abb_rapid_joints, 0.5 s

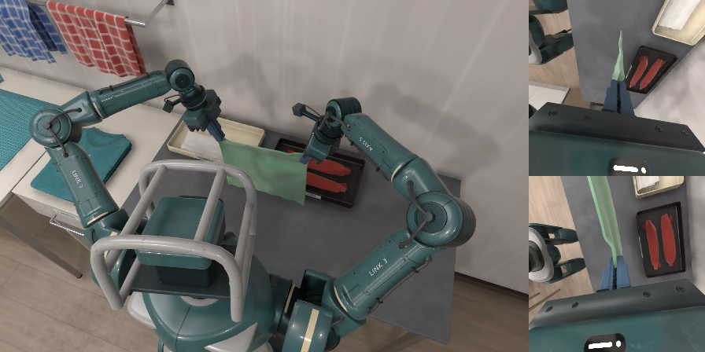R joints 147 29 -132 97 -29 67 -48, 434 -92 372, 1 35 -94, 100 -2 0, 3. L joints 138 45 -119 98 137 -78 135, 433 157 373, 1 -35 -94, 100 0 1, 3. Torso joints 449. Base. Camera -121 -193 1122, 52 21 -83, 33 -94 -3
T_ROB_R: MoveAbsJ [146.8,29.2,-132.0,97.1,-28.6,66.9,-47.9], vmax, fine, tool0;
T_ROB_R: g_MoveTo 2.9;
T_ROB_L: MoveAbsJ [137.8,44.7,-118.6,98.5,137.0,-78.1,134.9], vmax, fine, tool0;
T_ROB_L: g_MoveTo 2.7;
Set_torso [448.6];
Set_base [0.0,0.0,0.0];

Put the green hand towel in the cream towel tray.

T_ROB_R: MoveAbsJ [146.9,29.2,-132.1,97.1,-28.6,67.1,-47.9], vmax, fine, tool0;
T_ROB_R: g_MoveTo 1.8;
T_ROB_L: MoveAbsJ [137.9,44.6,-118.6,98.5,136.8,-78.3,135.0], vmax, fine, tool0;
T_ROB_L: g_MoveTo 0.0;
Set_base [9.9,86.6,-0.1];
